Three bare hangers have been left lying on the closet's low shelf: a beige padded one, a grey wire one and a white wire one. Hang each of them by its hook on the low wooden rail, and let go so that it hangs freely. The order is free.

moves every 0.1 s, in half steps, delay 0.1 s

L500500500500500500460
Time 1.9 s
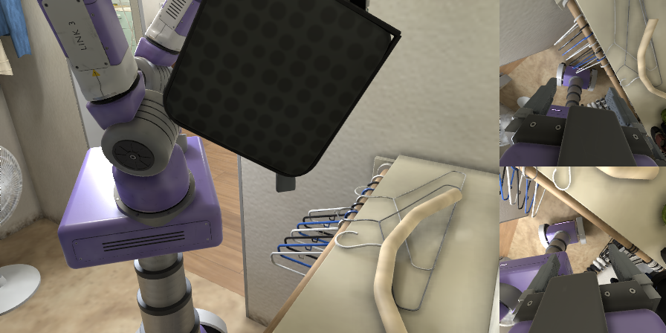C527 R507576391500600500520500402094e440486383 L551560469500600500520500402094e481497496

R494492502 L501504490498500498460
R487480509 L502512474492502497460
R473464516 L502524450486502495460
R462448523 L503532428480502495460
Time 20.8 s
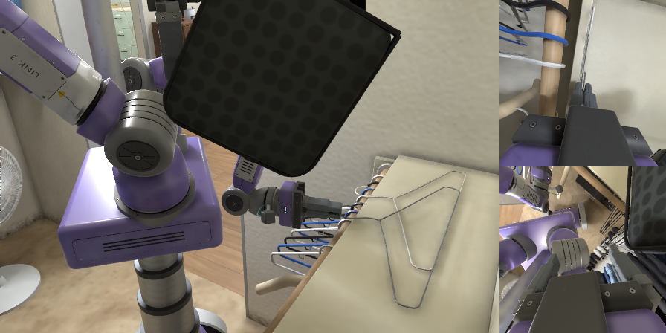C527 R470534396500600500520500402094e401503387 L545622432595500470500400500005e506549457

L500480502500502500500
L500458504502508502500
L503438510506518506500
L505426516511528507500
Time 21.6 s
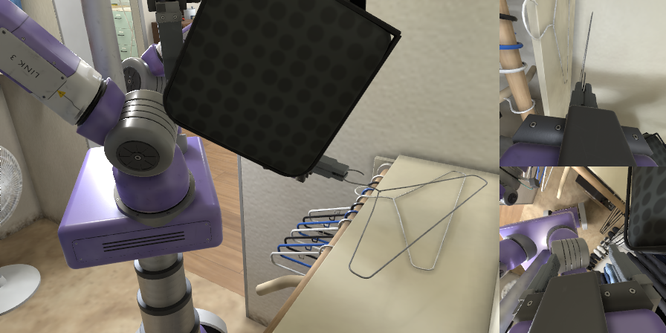C527 R470534396500600500520500402094e401503387 L547600437578514440507401486005e499520469

L502444532521558516500e449426574
L500448530521556514500e455446564
L498452530523556514500e467466547
L494454531523558514500e480480528
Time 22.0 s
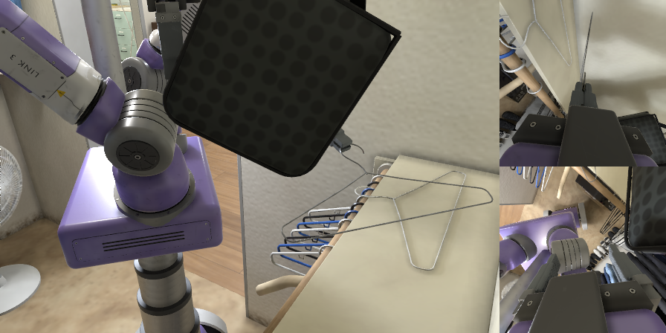C527 R470534396500600500520500402094e401503387 L547588444546532417508406468005e488503484

L486456531523558514500e491492513
L478458532523556516500e500502502
L468458532523556516500
L458460535525556514500
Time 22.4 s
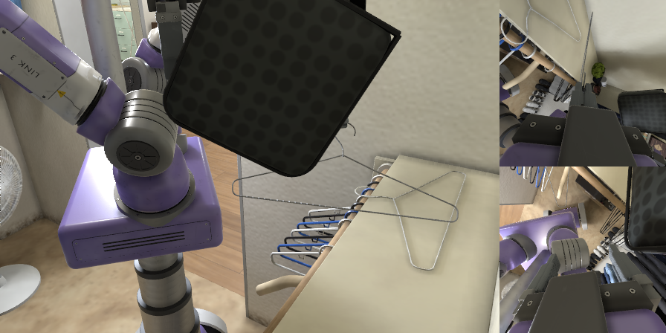C527 R470534396500600500520500402094e401503387 L545578451505550414500414450005e486500488

L447462538527556514500
L439466539529556514500
L435476539531554512500
L439490539533552508500
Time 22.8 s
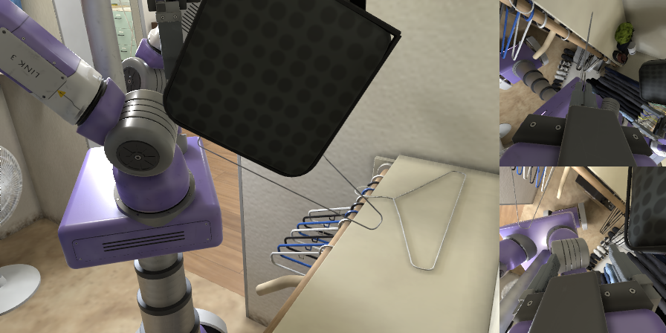C527 R470534396500600500520500402094e401503387 L534570460469566432485425435005e486501486

L462516533536550501500
L490546525538546495500
L516580505537538487500
L533604484534526477500e518538420
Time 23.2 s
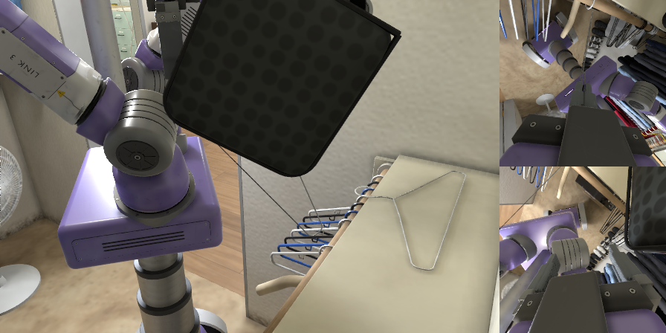C527 R470534396500600500520500402094e401503387 L528576467452581466460445427005e486502479

L525616460526514470500e495528408
L506616443517502463500
L495608426511494455500
L492600416504488452500
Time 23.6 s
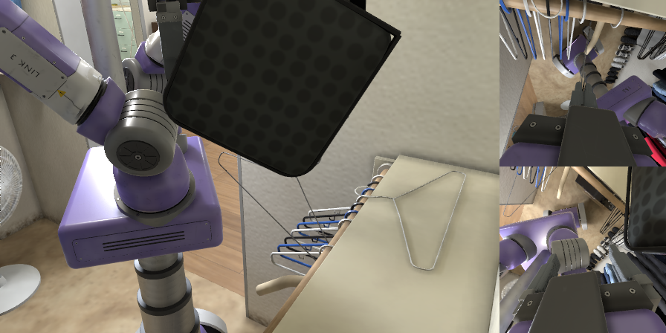C527 R470534396500600500520500402094e401502387 L532600458471594484444470423005e486508462

L499590410500488448500
L512580413500488448500
L522562424501490454500
L528548438501494466500
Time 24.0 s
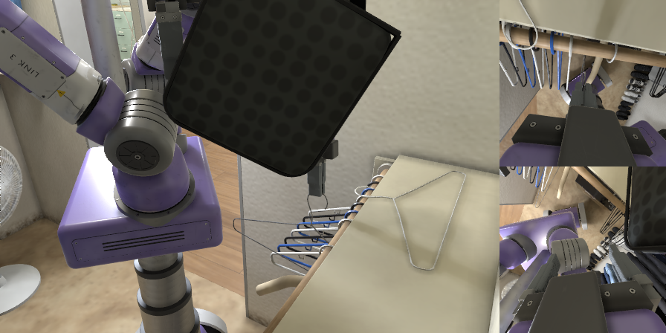C527 R470534396500600500520500402094e401502387 L533618439508598484444491418005e476507450

L531532454500496478500
L530520466499498488500
L519508483
L506504494500500498500
